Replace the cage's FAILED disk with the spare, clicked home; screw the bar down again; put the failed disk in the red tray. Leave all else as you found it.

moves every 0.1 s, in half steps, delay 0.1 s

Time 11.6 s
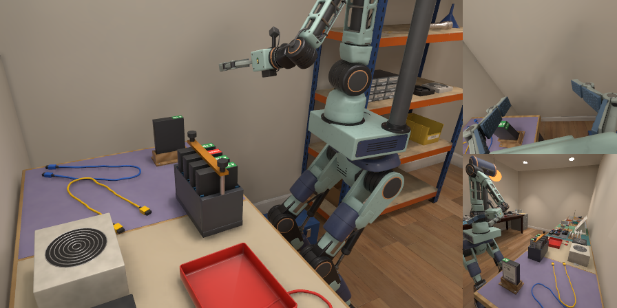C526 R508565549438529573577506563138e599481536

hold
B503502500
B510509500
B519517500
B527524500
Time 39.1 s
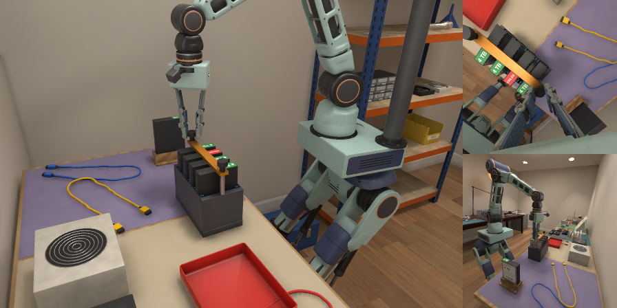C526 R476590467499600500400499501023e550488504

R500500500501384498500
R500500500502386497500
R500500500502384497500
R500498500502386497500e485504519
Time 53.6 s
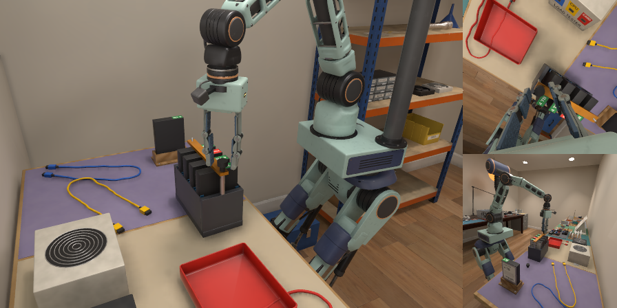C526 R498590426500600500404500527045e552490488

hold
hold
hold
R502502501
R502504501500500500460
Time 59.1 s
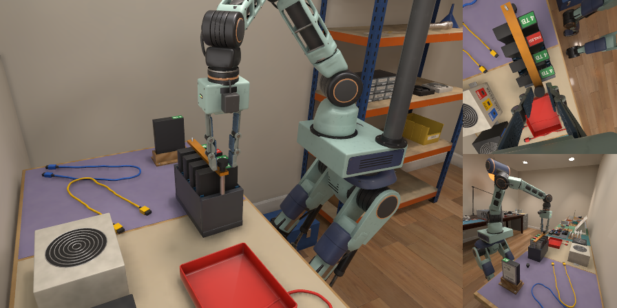C526 R498590426500600500599500515034e533498503

R500500500499614502500
R500498500499614502500
R500500500499612502500
R499500502499614502500
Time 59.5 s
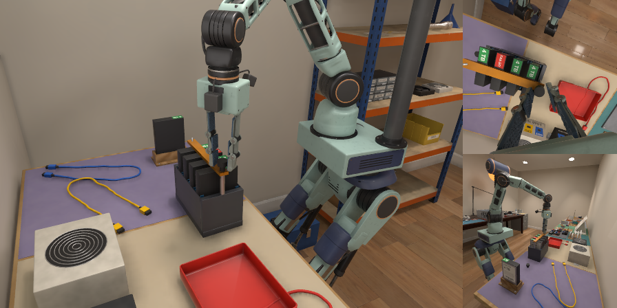C526 R498590426500600500582500443034e538495500

R500500500499614502500
R500500500499614502500e516494486
R500500500500614500500
R500500500500614500500
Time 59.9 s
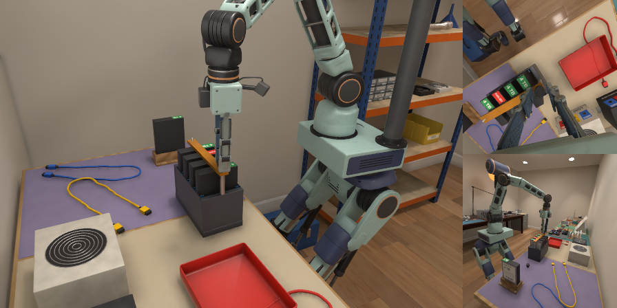C526 R498590426500600500509500400034e543493496

R500500500499616502500
R500500500501614503500
R500500500499614502500
R500500500499614502500
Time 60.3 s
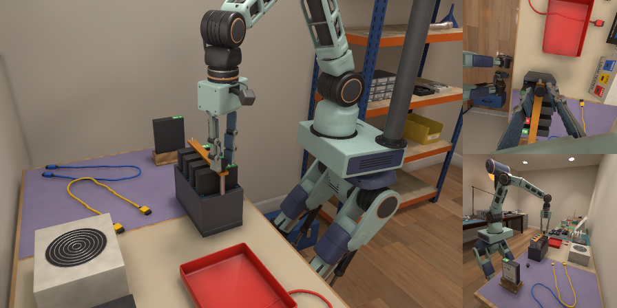C526 R498590426500600500430500429034e547491492

R501498503499616502500
R500500500499614502500e508498491
R500500500500608500500
R500500500500566500500
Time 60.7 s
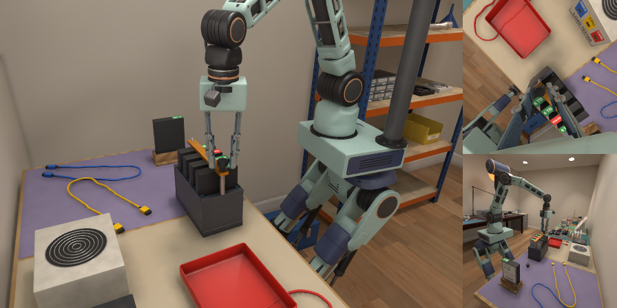C526 R498590426500600500400500507034e551490490

R500500500502524501500
hold
hold
R500500500500500500466
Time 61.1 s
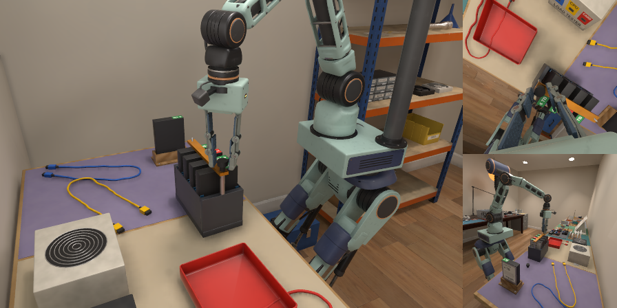C526 R498590426500600500404500527034e551490489

hold
hold
hold
hold
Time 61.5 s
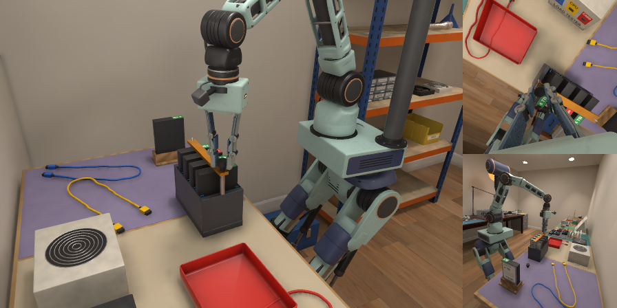C526 R498590426500600500404500527023e551490489

hold
R500500500500492500500
R500500500500450500500
R500500500500408500500
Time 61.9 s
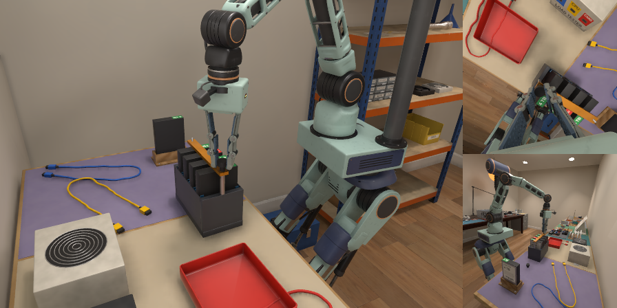C526 R498590426500600500402500521023e551490489

R500500500501388498500
R500500500501386498500
R500500500501384498500e480504516
R500500500502384497500
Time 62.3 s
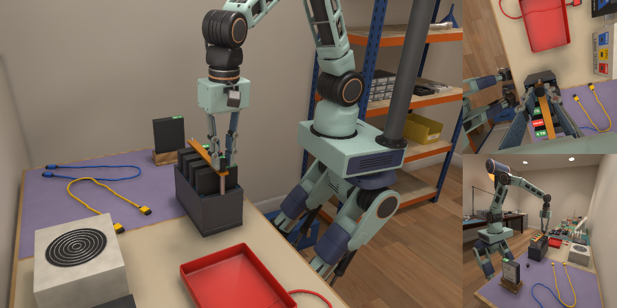C526 R498590426499600500419499441023e550491491

R500500500502386497500
R500500500502384497500
R500500500505386496500
R500500500504384498500e473512513
